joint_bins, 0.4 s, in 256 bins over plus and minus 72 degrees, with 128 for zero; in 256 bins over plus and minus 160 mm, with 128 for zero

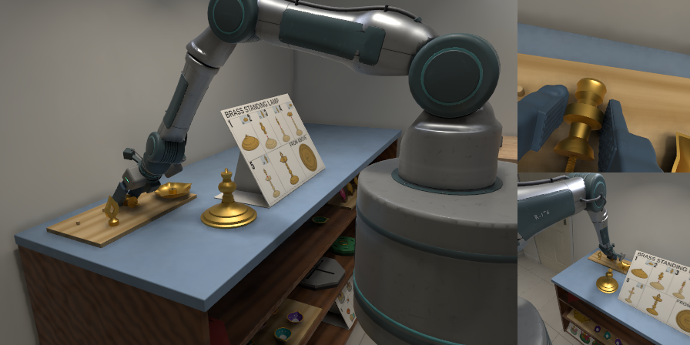R joints -11 69 78 30 -16 158, 836 128 36, 74 1 -67, 2 -100 1, 33. Torso joints 259. Base. Camera -176 711 439, 64 -71 -30, -75 -66 -3

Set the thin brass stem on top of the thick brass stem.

128 126 130 129 128 126 0 128 128 128 128
